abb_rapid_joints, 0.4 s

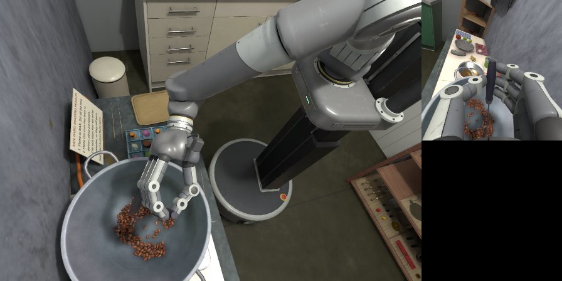R joints -43 50 -35 109 -33 -98 132, 606 387 424, 18 93 -32, 92 -4 40, 10, tips 0 -19 176, 30 15 177, 0 14 177, -30 13 177. Torso joints 955. Base. Camera 615 505 950, -21 -47 -86, -98 11 18
MoveAbsJ [-43.2,50.3,-35.3,109.0,-32.5,-98.1,131.5], vmax, fine, tool0;
g_MoveTo 9.6;
Set_thumb [0.0,-19.2,175.8];
Set_index [30.3,14.6,177.1];
Set_middle [0.0,13.6,176.8];
Set_ring [-30.3,13.1,177.1];
Set_torso [955.2];
Set_base [0.0,0.0,0.0];

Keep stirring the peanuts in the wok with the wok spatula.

MoveAbsJ [-41.0,48.1,-29.4,113.2,-29.0,-100.8,134.7], vmax, fine, tool0;
g_MoveTo 0.0;
Set_thumb [0.0,8.8,162.7];
Set_index [30.3,-1.5,170.0];
Set_middle [0.0,-3.3,169.0];
Set_ring [-30.3,-1.1,171.1];
